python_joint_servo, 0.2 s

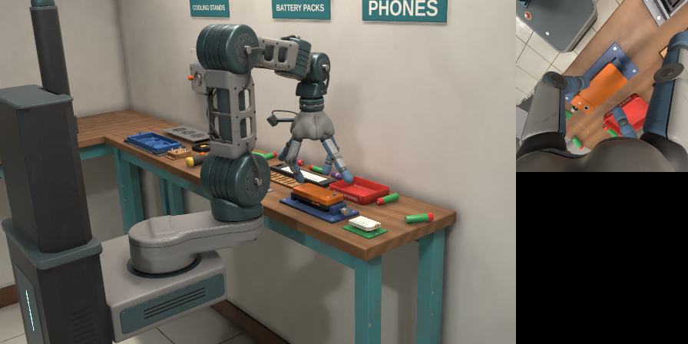R joints 21 -35 -7 119 0 68 14, 488 8 890, 0 0 -100, 100 -1 0, 63, tips 0 -41 157, 124 0 138, 0 41 157, -124 0 138. Torso joints 449. Camera -434 -1061 1347, 55 78 -30, 81 -59 -5
arm.servo_j([0.366, -0.603, -0.126, 2.080, -0.008, 1.192, 0.250])
arm.gripper.move(0.063)
arm.move_thumb(0.000, -0.041, 0.157)
arm.move_index(0.124, 0.000, 0.138)
arm.move_middle(0.000, 0.041, 0.157)
arm.move_ring(-0.124, 0.000, 0.138)
torso.move(0.449)

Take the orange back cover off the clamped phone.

arm.servo_j([0.364, -0.604, -0.119, 2.092, -0.008, 1.173, 0.253])
arm.move_middle(0.000, 0.042, 0.157)
